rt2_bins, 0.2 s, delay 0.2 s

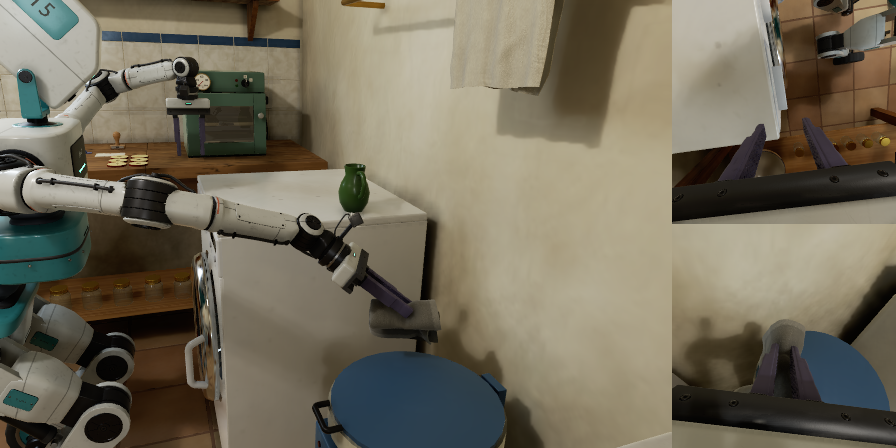R 783 -488 747, 73 -37 -57, -46 -89 0, 18. L 420 340 940, 0 0 -100, -100 0 0, 60. Camera 335 -1297 1220, 32 90 -31, 94 -33 3

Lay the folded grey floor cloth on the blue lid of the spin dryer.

0 120 109 115 128 128 128 236 128 128 128 128 128 128 135
